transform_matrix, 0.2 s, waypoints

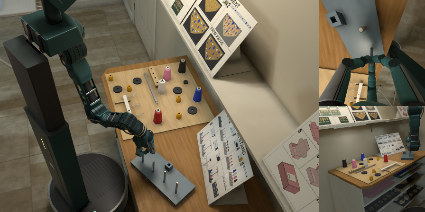R 153 -390 117, -2 1 -100, -73 68 2, 5, tips 0 -11 151, 9 5 152, -9 5 151. Base. Camera -432 -1073 1440, 48 48 -74, 74 -68 4
matrix: -0.684 -0.729 -0.015 0.153 -0.729 0.684 0.014 -0.390 0.000 0.021 -1.000 0.117; gripper: 0.005; thumb: 0.000 -0.011 0.151; index: 0.009 0.005 0.152; middle: -0.009 0.005 0.151
base: 0.000 0.000 0.000

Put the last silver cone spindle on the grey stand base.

matrix: -0.685 -0.729 -0.015 0.153 -0.729 0.685 0.018 -0.390 -0.003 0.023 -1.000 0.113; gripper: 0.000; thumb: 0.001 0.001 0.145; index: -0.004 -0.007 0.142; middle: 0.003 -0.003 0.143
